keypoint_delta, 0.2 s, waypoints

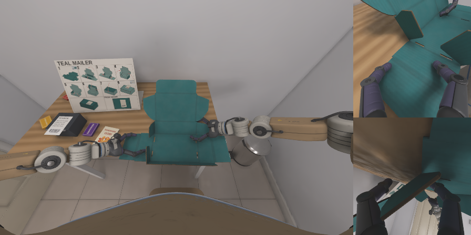R 92 549 347, -77 56 30, -19 24 -95, 77, tips 0 -52 145, 0 41 146. L -197 558 274, 66 58 47, 59 -1 -81, 93, tips 0 55 146, 0 -54 147. Base. Head 0 52. Camera 1434, 0 79 62, 100 0 0

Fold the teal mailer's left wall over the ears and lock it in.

R494500488524496552484504464t500484497i500531496 L497509500502503491502501501t500501500i500499500 B500500500
